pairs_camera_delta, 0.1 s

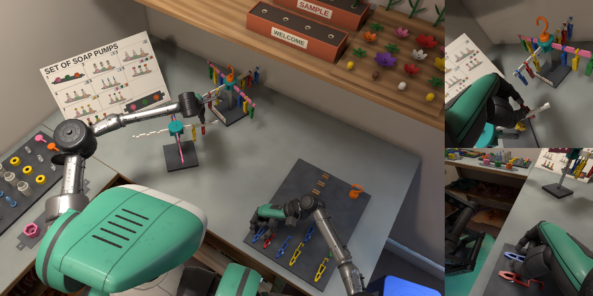R 118 280 1205, -30 83 48, -80 -49 35, 10, tips 15 29 124, 15 64 126, 7 43 74, -10 40 66, -21 39 60. L -71 -108 1287, 19 53 82, 24 79 -57, 0, tips 16 -37 124, 16 -58 125, 7 -45 62, -10 -43 55, -22 -42 50. Base. Camera 1181, 0 -58 -82

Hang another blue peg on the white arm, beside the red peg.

R: position x=+0 y=+6 z=+9 grip=-1 thumb thumb_x=+0 thumb_y=+0 thumb_z=+0 index index_x=+0 index_y=+0 index_z=+0 middle middle_x=+0 middle_y=+0 middle_z=+0 ring ring_x=+0 ring_y=+0 ring_z=+0 little little_x=+0 little_y=+0 little_z=+0 | L: position x=+1 y=+6 z=+0 rotation rx=+0.1 ry=-0.2 rz=+0.2 thumb thumb_x=+2 thumb_y=-9 thumb_z=-3 index index_x=+1 index_y=+10 index_z=-3 middle middle_x=+0 middle_y=+0 middle_z=+0 ring ring_x=+0 ring_y=+0 ring_z=+0 little little_x=+0 little_y=+0 little_z=+0 | base forward=+0 left=+0 turn_left=+0.0
